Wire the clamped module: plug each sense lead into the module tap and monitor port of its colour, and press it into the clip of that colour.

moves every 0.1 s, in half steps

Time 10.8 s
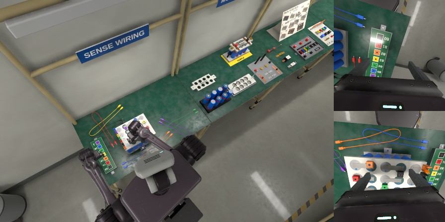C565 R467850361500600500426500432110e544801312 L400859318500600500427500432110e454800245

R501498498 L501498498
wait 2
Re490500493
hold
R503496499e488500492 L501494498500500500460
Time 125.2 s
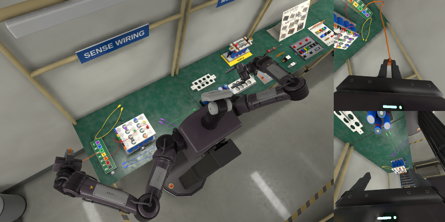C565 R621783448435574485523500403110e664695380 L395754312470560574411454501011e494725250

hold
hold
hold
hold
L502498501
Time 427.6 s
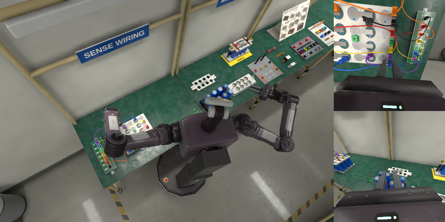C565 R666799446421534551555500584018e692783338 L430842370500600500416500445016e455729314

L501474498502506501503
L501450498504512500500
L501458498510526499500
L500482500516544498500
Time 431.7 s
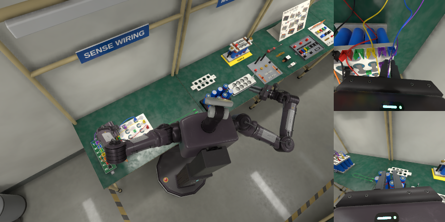C565 R666799446421534551555500584018e692783338 L434848378527584547445474579007e456734307

L499498497500500500497
hold
hold
hold
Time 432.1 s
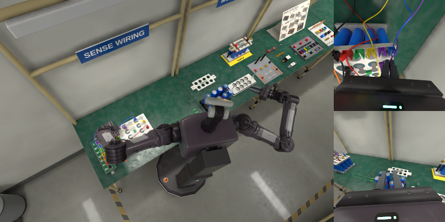C565 R666799446421534551555500584018e692783338 L434848378527584547445474579002e456733307

L499486497491500506500
L499470497480498513500
L499456494466496519500
L502454489459496523500e520444535
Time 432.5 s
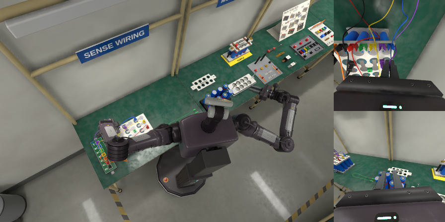C565 R666799446421534551555500584018e692783338 L434841377517594531446483582002e459727309

L504484476457498522500
L501520465460496522500
L495534468468496517500
L489532474477498514500
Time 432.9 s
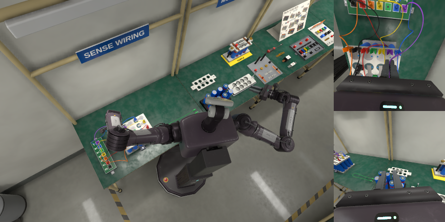C565 R666800446421534551555500584018e692783338 L434845371502600504445498584002e457722319

L480520480487500508500
L473506480
L469500478
L462498473
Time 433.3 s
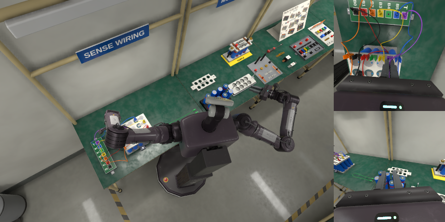C565 R667800446421534551555500584018e692783338 L430847369500600501446500584002e455723321

L455498471499498502500
L447500468
L451506469
L459514471
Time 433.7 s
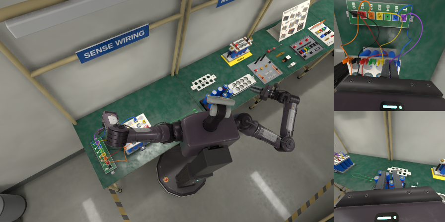C565 R667800446421534551555500584018e692783337 L428848368502600501447500585002e455724322

L471524479
L479532484
L479546484
L479560484
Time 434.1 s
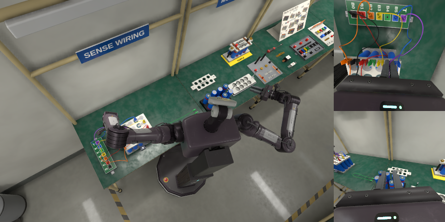C565 R668800446421533551554500584018e692783337 L428849368500600501446499584002e453726322

L488508500501500498500
hold
hold
hold
